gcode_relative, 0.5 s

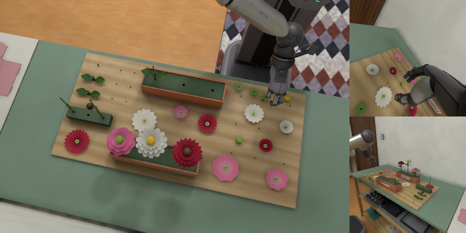R 448 -51 957, 0 0 -100, 100 10 0, 39, tips 12 14 105, 20 65 106, 5 66 106, -8 34 55. Base. Camera 885 -263 1859, -31 -8 -95, -22 98 -1

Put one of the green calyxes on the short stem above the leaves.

G91 G1 X-28.2 Y3.3 Z-43.6 A0.1 B-0.2 C20.0 S39.2
M100 (base) 0.1 0.3 0.0
